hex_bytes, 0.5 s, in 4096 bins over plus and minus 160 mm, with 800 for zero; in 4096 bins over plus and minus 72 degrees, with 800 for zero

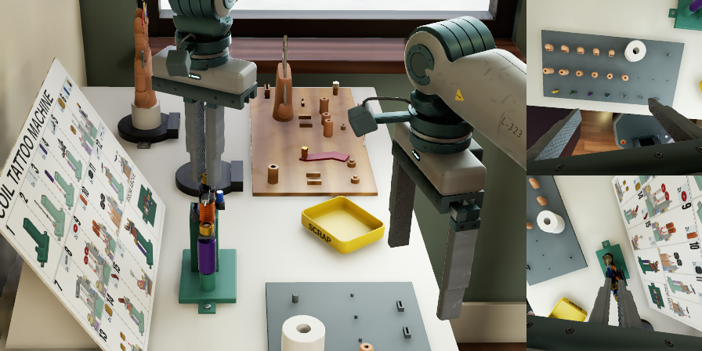R -70 596 1028, 0 100 0, -90 0 43, 12. L 188 589 803, 0 100 0, -26 0 97, 128. Base. Camera 767, 1 50 86, 100 -1 0

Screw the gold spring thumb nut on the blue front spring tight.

8018047FC7FE7FE3AEC98800800800800800800000800800800
